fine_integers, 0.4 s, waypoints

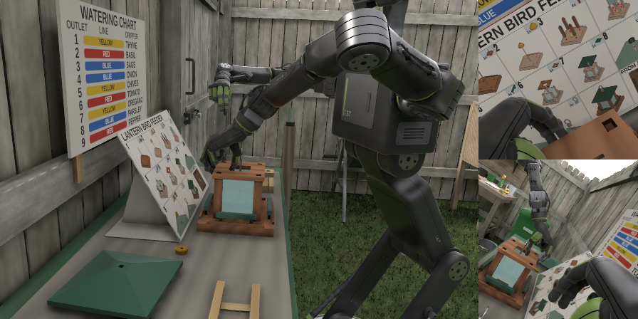R 406 -369 1094, 7 47 -88, 35 81 47, 26, tips 15 26 124, 24 67 125, 6 67 125, -10 40 66, -21 39 60. L 497 -3 983, -7 -17 -98, -94 35 1, 34, tips 16 -21 124, 24 -70 126, 7 -71 125, -10 -43 56, -22 -42 51. Base. Camera 722 936 1271, -27 -93 -26, -96 27 4
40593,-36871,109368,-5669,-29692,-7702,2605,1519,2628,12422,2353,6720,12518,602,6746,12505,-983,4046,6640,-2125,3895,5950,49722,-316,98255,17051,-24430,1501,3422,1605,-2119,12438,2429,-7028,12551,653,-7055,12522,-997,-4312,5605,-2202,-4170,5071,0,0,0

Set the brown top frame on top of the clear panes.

40577,-36878,109372,-5672,-29694,-7702,2600,1514,2563,12425,2356,6772,12522,599,6751,12502,-988,4061,6646,-2095,3895,5950,49360,-143,97825,17014,-24349,1451,1922,1905,-4811,11637,2174,-5642,12250,628,-5795,12108,-1018,-4253,5587,-2157,-4176,5099,7,21,2
